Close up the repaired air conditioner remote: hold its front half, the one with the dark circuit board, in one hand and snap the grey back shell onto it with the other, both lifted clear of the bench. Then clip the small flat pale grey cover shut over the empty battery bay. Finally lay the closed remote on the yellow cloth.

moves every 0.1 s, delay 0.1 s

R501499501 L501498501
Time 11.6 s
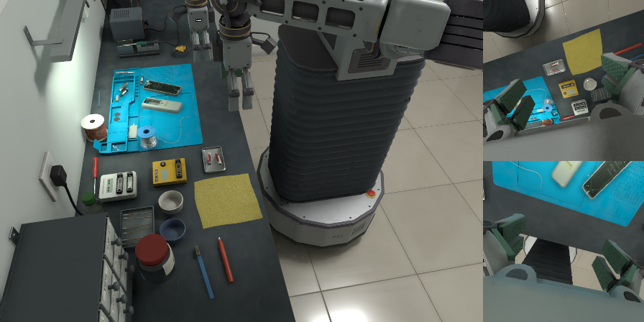C548 R468653506501600500482500598112e485607605 L497629420500600501518500402112e592573387

hold
L501498500
L501499498500501501500
L501499496
L501499494500502502500
L500500492500503502500e503501499
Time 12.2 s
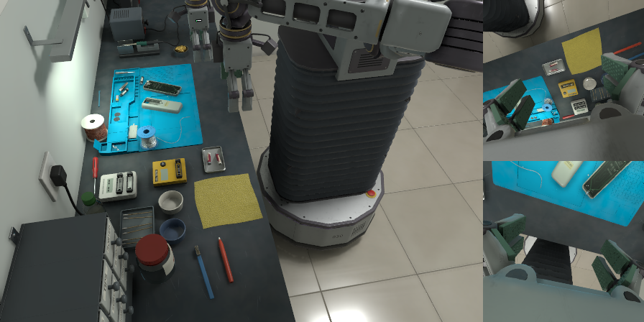C548 R468653507501600500482500598112e485607605 L497629419499600501517501401112e593574386

L500501489500503502500e503502499
L500501487499503502500e504503498
L501501486499504503500e505507497
L501502485499505503500e506507497
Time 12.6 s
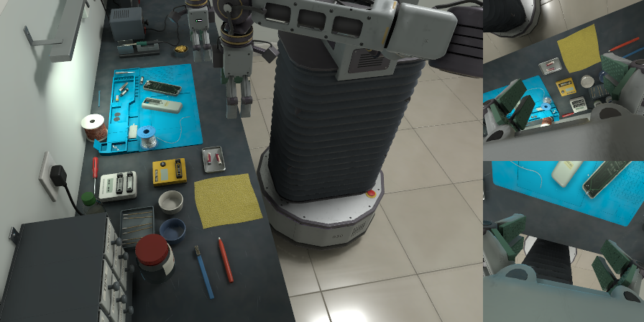C548 R468653507501600500482500598112e485607605 L496630414497600501512501401112e595576385

L500503484500506503500e506509496
L500504483500506504500e506510496
L500505482499507504500e506511496
L500507481499508504500e507512496
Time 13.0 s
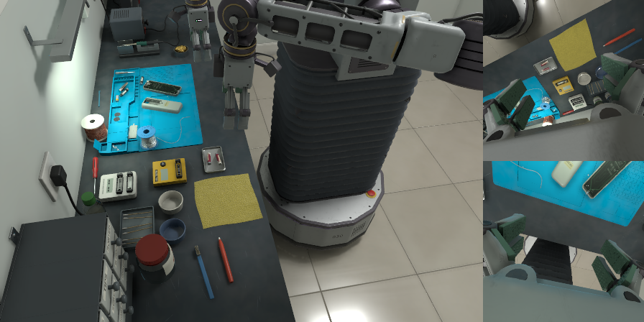C548 R468653506501600500482500598112e485607605 L496632407492600501504502400112e599581383

L500508481498508504500e506515495
L500509481498509504500e506516495
L499510482498510504500e505517495
L498512482498511505500e504517496
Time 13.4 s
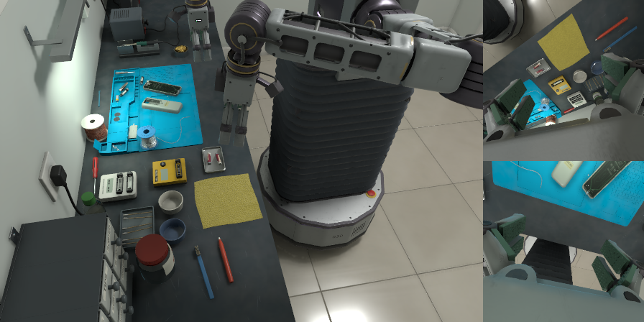C548 R468653506501600500482500598112e485607605 L495636399486599501492500400112e603589381

L497513484498512505500
L496515485498512504500
L495516487497513504500
L494518489496514504500
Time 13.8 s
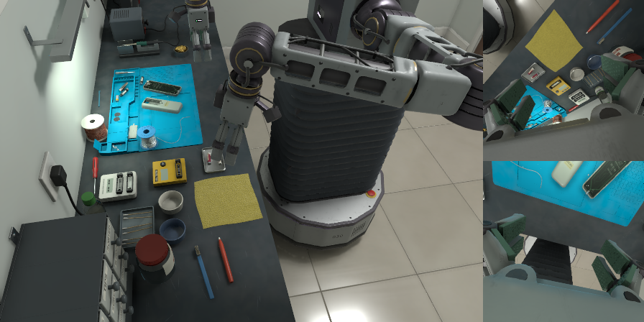C548 R468653506501600500482500598112e485607605 L493642391480598502475497403112e605598379

L493518492496515505500e498523497
L491519495496516505500e495529496
L489519498495517504500e493531497
L487519500495518504500e489530497
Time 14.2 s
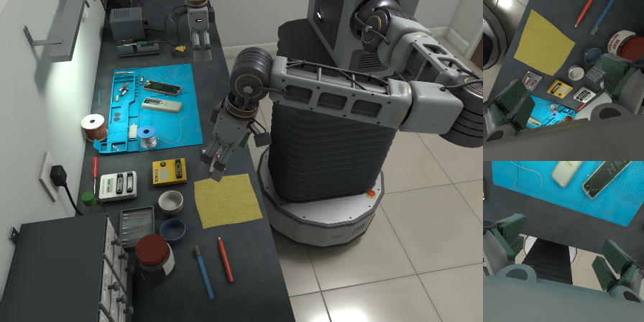C548 R468653507501600500482500598112e485607605 L489651387474597502454490412112e604607378

Re500501497 L485522504494519504500e487532498
L482519507494520505500e485531499
L478518511492522505500e481530500
L477518514492522505500e480528501
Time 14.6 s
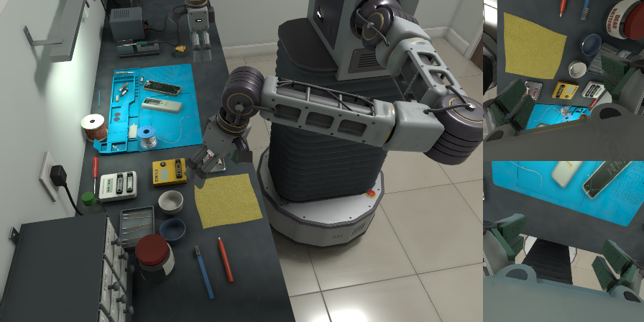C548 R468653506501600500482500598112e485607605 L482659388469595503433480428112e600617377

L476514517492521505500e478524502
L476513519491522505500e477522503
L474511522490523505500e475520504
R501498501 L473510524489523505500e473518505
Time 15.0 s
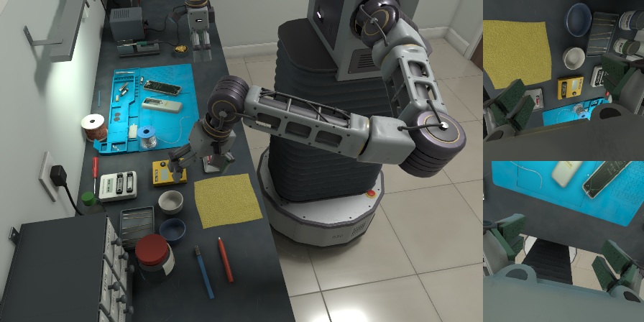C548 R468653507501600500482500598112e485607605 L472667395464593503416468456112e592627377

L472508527489523505500e471517506
L472505529488523505500e472513506
L473502530488523505500e471510507
L473500531487523505500e471509508
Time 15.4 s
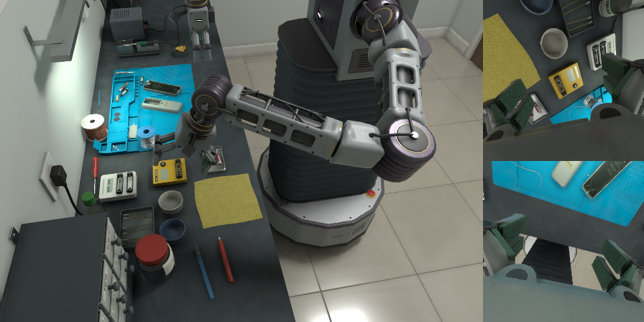C548 R468653506501600500482500598112e485607605 L460671405458591501409458493112e581633379

L474499532487523505500e472506508
L475498532486523505500e472505509
L476496532486522505500e472502509
L477494533486521505500e472500510
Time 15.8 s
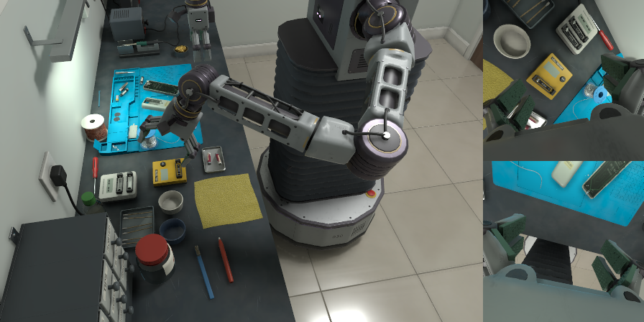C548 R468653506501600500482500598112e485607605 L450671417453588500415455527112e569636383

L479492532486520505500e474499510
L480492531486520505500e475498510
L481492530485519505500e476496510
L482491529485518505500e477495510
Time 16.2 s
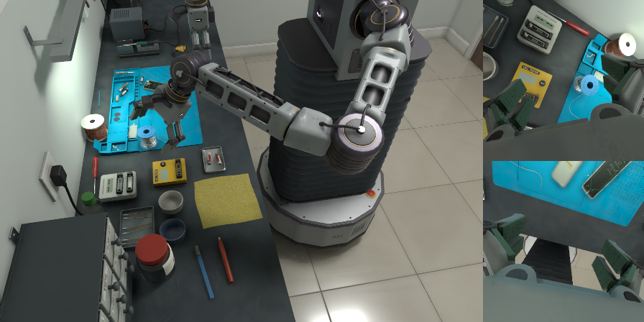C548 R468653507501600500482500598112e485607605 L439669432446584497434460564112e559635386

L485489528486517505500e479495510
L486490527487516504500e480495510
L487489525488514504500e481494510
L489490523488513504500e482493510
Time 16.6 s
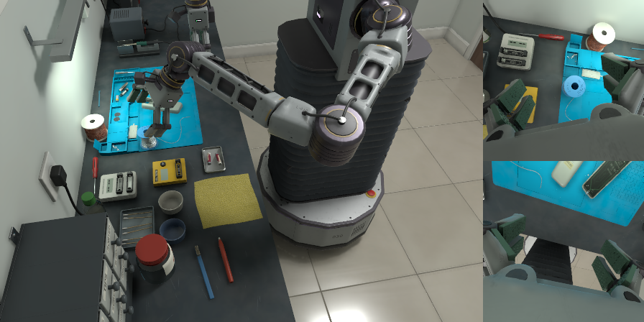C548 R468653507501600500482500598112e485607605 L431666443439579495456472585112e550632390

L491491521488512504500e485494509
L492492519489511503500e485493509
L492492517490510503500
L494493515492509503500
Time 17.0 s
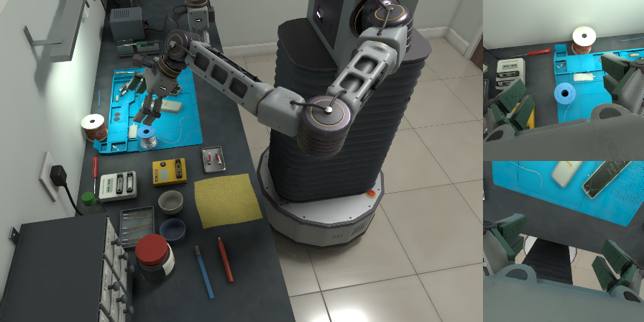C548 R468653506501600500482500598112e485607605 L427663452434575492473486595112e544629394

L495492514493507502500
L497493511494506502500
L497495509495505502500e493496505
L498496506496503501500e494495504
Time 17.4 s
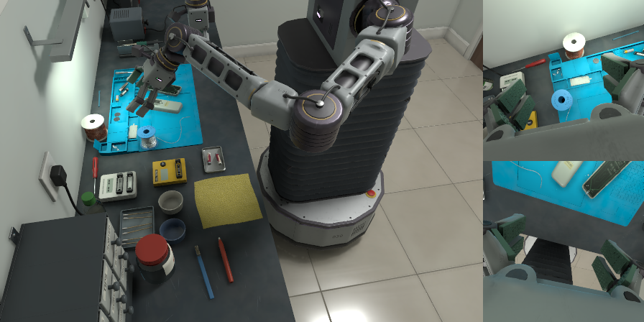C548 R468653507501600500482500598112e485607605 L424660457431572492484496599112e540628396

L499496504497502501500e495495503
Le497499502
L501498501
hold
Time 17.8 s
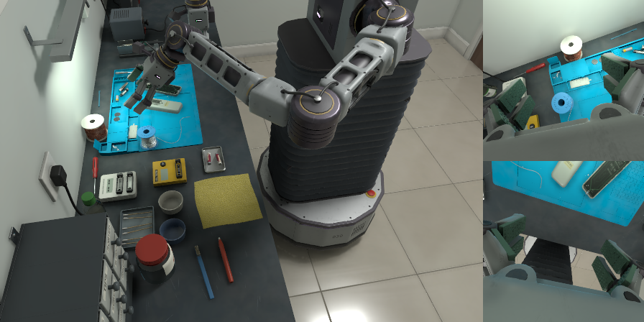C548 R468653507501600500482500598112e485607605 L423660459430571491488500599112e539626396

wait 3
L501498501
L502497502
hold
hold
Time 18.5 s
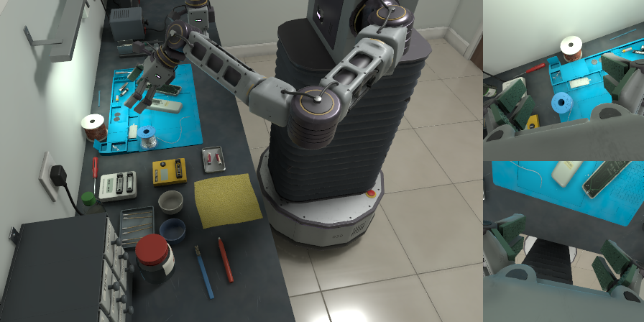C548 R468653507501600500482500598112e485607605 L424659459430571491488500599112e539626396

hold
L496506505500500500488
L491516509
L485527514
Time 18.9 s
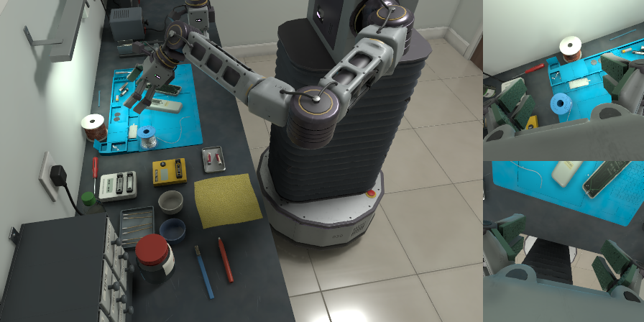C548 R468653506501600500482500598112e485607605 L422661460430571491488500599107e539626397

L481532516
L481536516
L482535512
L486530507
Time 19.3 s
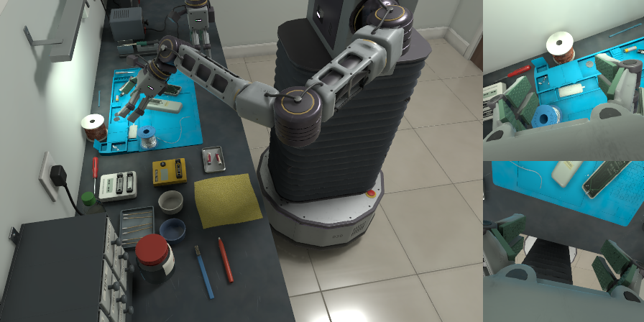C548 R468653507501600500482500598112e485607605 L415675466430571491488500599100e532632404

L491524503
L496512500
hold
hold
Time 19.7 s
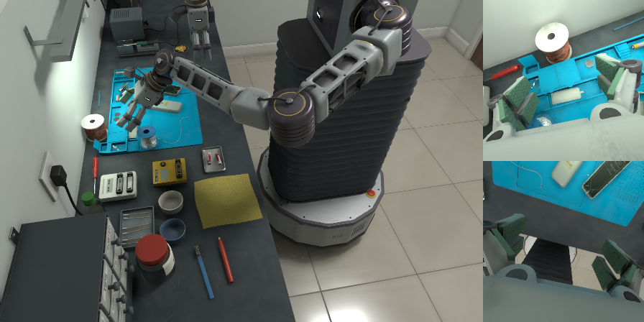C548 R468653507501600500482500598112e485607605 L411684467430571491488500599100e530636408

hold
L502502503500501500460
L503507505500501500460
L504510506500501500460
L503509504499501500460
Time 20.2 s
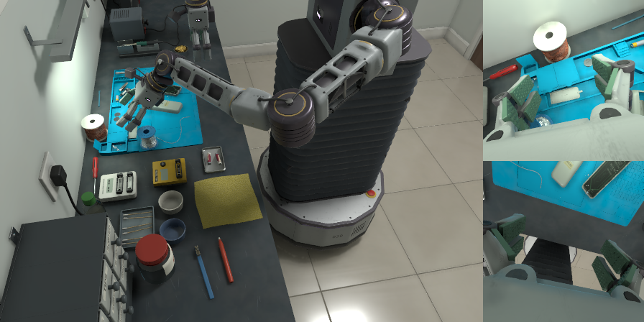C548 R468653507501600500482500598112e485607605 L411685468430571492489500599093e530637408

L502510503500501500460
L501510501500500500460
L501510500500500500466
L501509501
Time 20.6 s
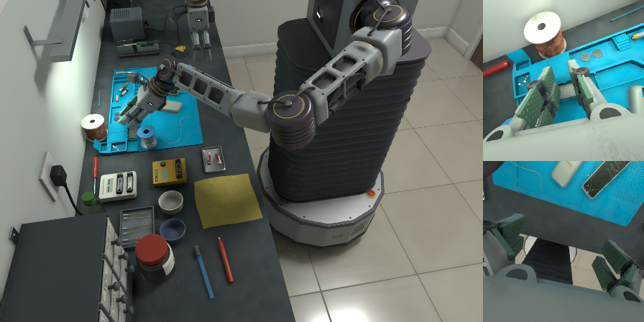C548 R468653507501600500482500598112e485607605 L412691469430571493490500599015e530639409

L501506505
L500501508
L499500511
L499500512
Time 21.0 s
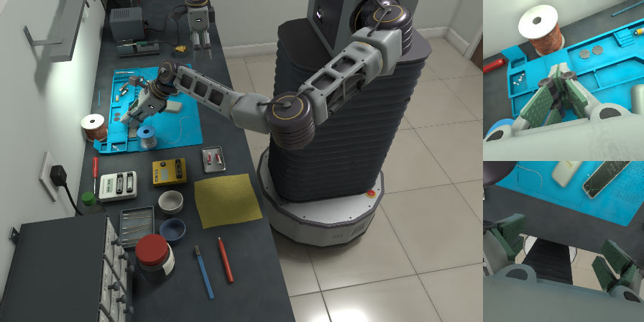C548 R468653506501600500482500598112e485607605 L412693470430571493490500599000e530640410

L499500512
L499499510
L499494505
L500489500500500500540
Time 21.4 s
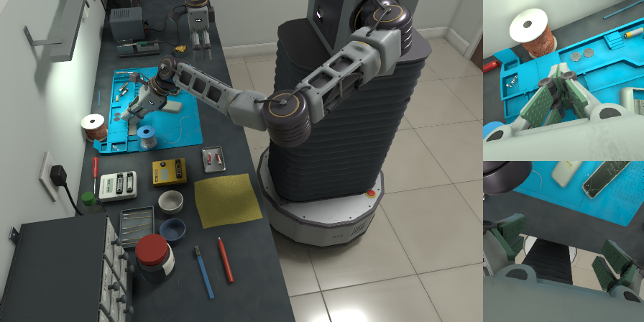C548 R468653507501600500482500598112e485607605 L411693474430571493490500599000e528640412

L500489495500500500540
L500493493500500500540
L500497492500500500540
L500497493500500501540
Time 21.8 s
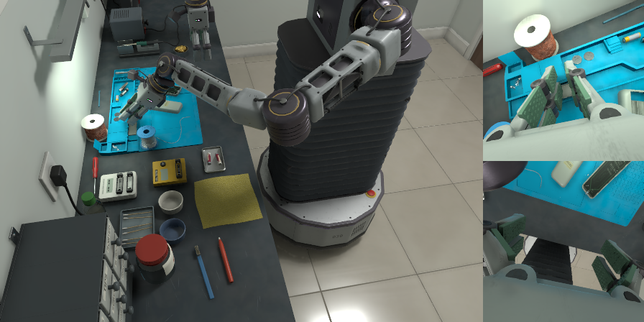C548 R468653507501600500482500598112e485607605 L411691473430571493490500599026e528639412

L500497493500500500530
L501497493500500500500
hold
L501499499
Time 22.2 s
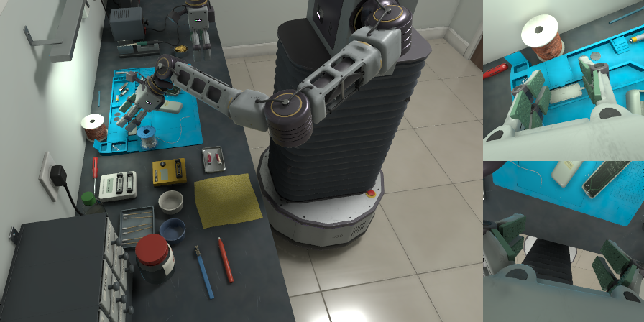C548 R468653507501600500482500598112e485607605 L410690470430571493490500599068e529639410

hold
hold
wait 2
L500502500500498500500
L500507500500497500500
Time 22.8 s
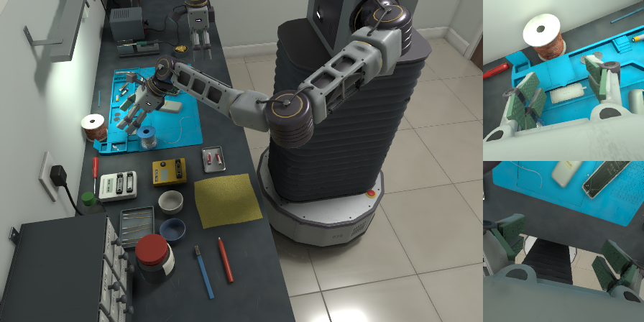C548 R468653507501600500482500598112e485607605 L410690469430571493490500599076e529639410

L500509500500497500500
L501507500
L501503501
L502501501
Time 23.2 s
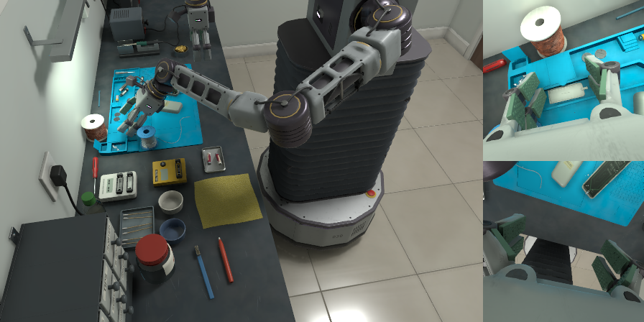C548 R468653507501600500482500598112e485607605 L410693469430571490486500599076e529640411

hold
L501501500500500500489
hold
hold
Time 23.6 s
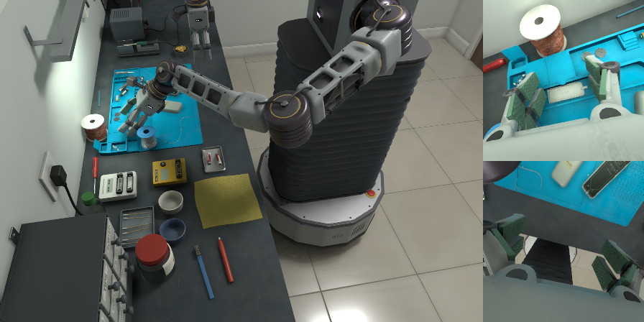C548 R468653507501600500482500598112e485607605 L410694469430571490486501599073e529641411

hold
hold
L500500503501501500495
hold
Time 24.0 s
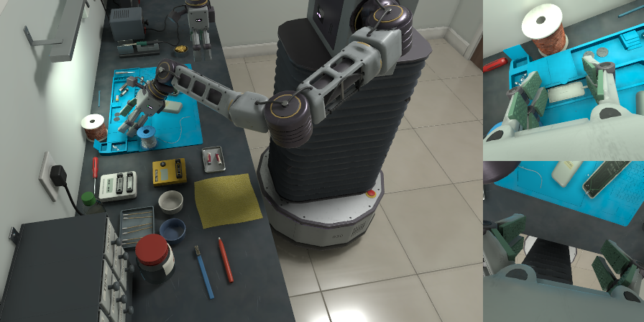C548 R468653507501600500482500598112e485607605 L410694469430571489486501599069e529640411

hold
L502495505
L504487506
L505474506
L508464506
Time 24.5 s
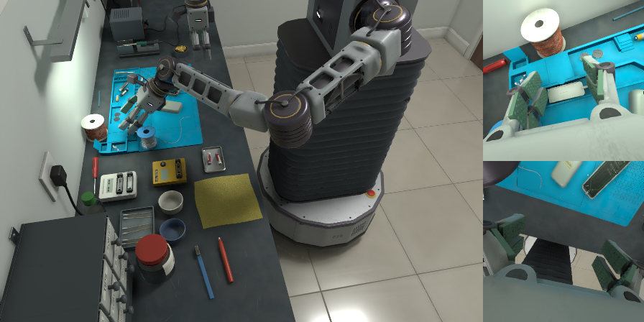C548 R468653507501600500482500598112e485607605 L411691470430571491487500599069e529640411

L517462506500504500500
L528466505500509500500
L541481503500514500500e525488471
L549496501500517500500
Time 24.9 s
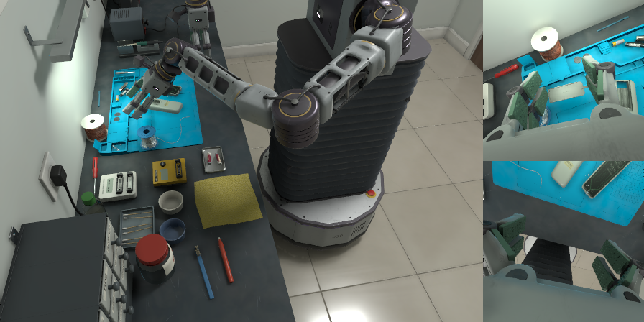C548 R468653507501600500482500598112e485607605 L420677472429571496495500600069e532635405

L554504500499519499500
L555506500500520499500
L554505500500520499500
R499500502500501500460 L555506500500520499500
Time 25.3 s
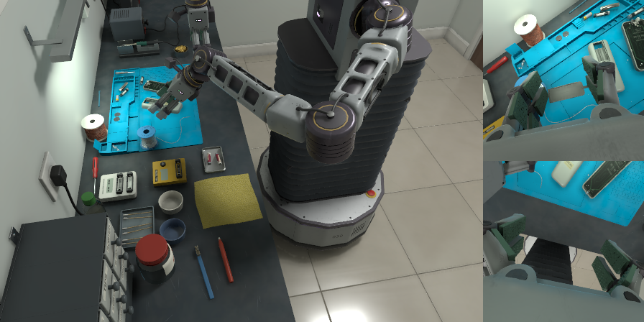C548 R468653507501600500482500598112e485607605 L442678472431571515522501598069e548632391

R494506504500504500500 L555505501500519499500
R486515508500509500500 L555505501500520500500
R479523511500514501500 L554506501500520500500
R473529513500518501500 L552508501500519499500
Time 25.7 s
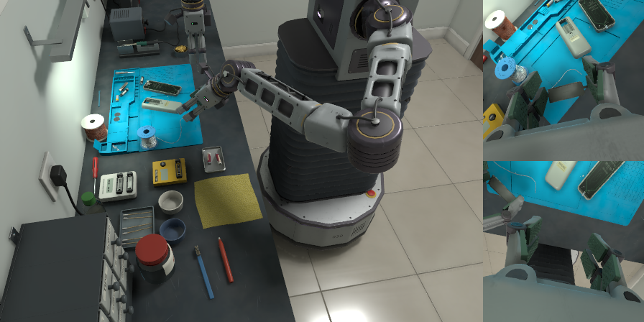C548 R464657508501600500491500600071e485608606 L464680472437571533548501588069e568628381

R471532515499519501500 L543515501500515499500
R469534515499519501500 L530523500500511500500
R469537513500517501500 L516527500500506500500
R469539510500514500500 L506526501
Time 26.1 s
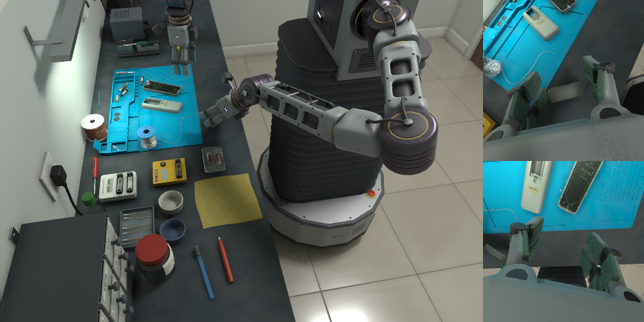C548 R453670513500600500515500599072e485614609 L479686471444571544563501578069e583625378

R474535505500509501500 L502520501
R482527502500505501500 L501512501
R492514500
hold
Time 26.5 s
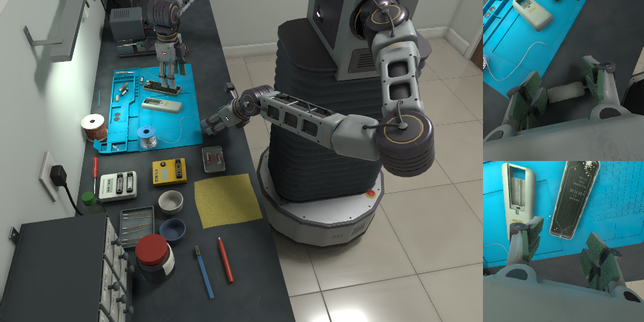C548 R442686516501600501531499595072e485620606 L480694471445570545564501577069e583627378

hold
hold
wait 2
R501497501
R501497502 L501503501
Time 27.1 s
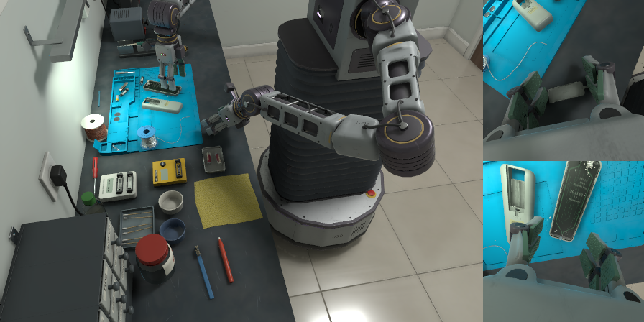C548 R442686515500600500530500595072e485621606 L480694471445570545564501577069e583627378

hold
hold
hold
R499509500 L501503501499500499515
R498519500499500500500 L501501501
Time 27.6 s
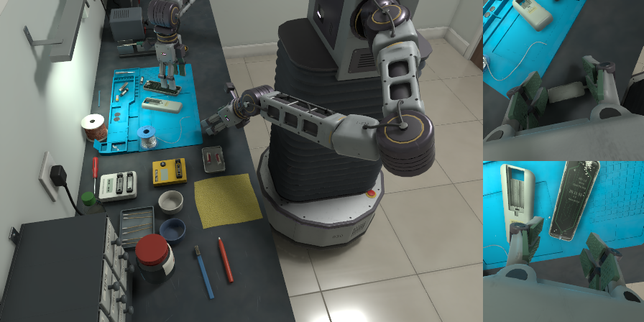C548 R442686516500600500530500595072e485621606 L480694471445570545564501577069e583627378

R499524500 L501494501
R500520500 L501485501
R501511501 L501485501e499493499
L501492501500500501500e497491499
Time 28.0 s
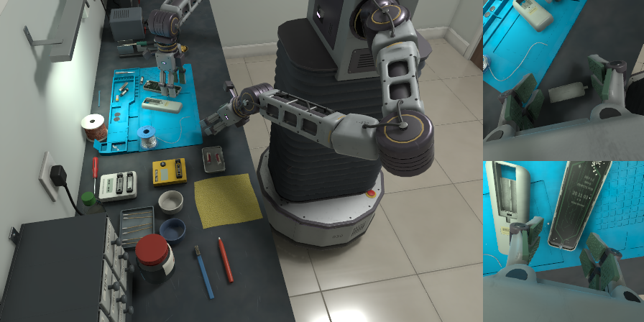C548 R441695515500600500530500595072e485625605 L480692471446571545564500577084e583627378

R501499501 Le495492500
hold
Le495494500
hold
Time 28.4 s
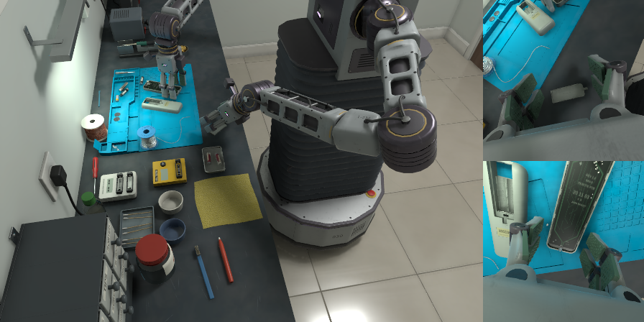C548 R441696515500600500530500595072e485625605 L480691471446571545564501577084e582623378

Le495494500
Le494492500
hold
Le494492500
